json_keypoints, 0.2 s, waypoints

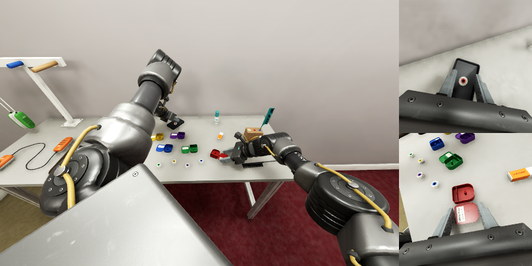R 517 270 15, -24 69 -68, 94 33 0, 51. L 519 679 48, 64 12 -76, 17 -98 0, 38. Camera 110 58 577, 54 51 -67, 69 -72 0
{"right": {"points": [546.2, 186.4, 97.0, 483.3, 257.7, 15.5, 550.8, 281.4, 15.5]}, "left": {"points": [441.6, 665.0, 138.7, 524.0, 650.4, 47.9, 513.9, 707.8, 48.2]}}

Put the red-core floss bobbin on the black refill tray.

{"right": {"points": [546.2, 186.8, 95.9, 485.1, 258.6, 14.3, 549.1, 281.0, 14.3]}, "left": {"points": [441.4, 661.2, 140.9, 523.7, 644.0, 50.4, 515.1, 701.7, 50.5]}}
